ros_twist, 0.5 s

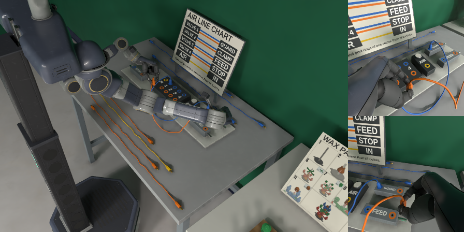R 537 -360 1004, 5 57 -82, 100 -9 0, 2, tips 16 35 124, 16 59 125, 7 45 63, -10 43 56, -22 42 51. L 473 17 1004, -15 -56 -82, -97 25 0, 2, tips 15 -35 123, 17 -60 125, 7 -45 62, -11 -43 55, -22 -42 50. Base. Camera -221 -1030 1980, 45 56 -70, 79 -61 1

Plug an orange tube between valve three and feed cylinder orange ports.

right_twist: {linear: {x: -0.001, y: 0.051, z: -0.014}, angular: {x: 0.00, y: -0.02, z: 0.00}}
right_gripper: {position: 0.000}
right_thumb: {thumb_x: -0.004, thumb_y: -0.003, thumb_z: 0.001}
right_index: {index_x: -0.001, index_y: 0.003, index_z: 0.002}
right_middle: {middle_x: 0.000, middle_y: 0.000, middle_z: 0.000}
right_ring: {ring_x: 0.000, ring_y: 0.000, ring_z: 0.000}
right_little: {little_x: 0.000, little_y: 0.000, little_z: 0.000}
left_twist: {linear: {x: 0.064, y: -0.031, z: -0.007}, angular: {x: -0.02, y: 0.02, z: 0.28}}
left_gripper: {position: 0.000}
left_thumb: {thumb_x: 0.002, thumb_y: 0.002, thumb_z: 0.000}
left_index: {index_x: 0.000, index_y: 0.000, index_z: 0.000}
left_middle: {middle_x: 0.000, middle_y: 0.000, middle_z: 0.000}
left_ring: {ring_x: 0.000, ring_y: 0.000, ring_z: 0.000}
left_little: {little_x: 0.000, little_y: 0.000, little_z: 0.000}
cmd_vel: {linear: {x: 0.000, y: 0.000}, angular: {z: 0.000}}
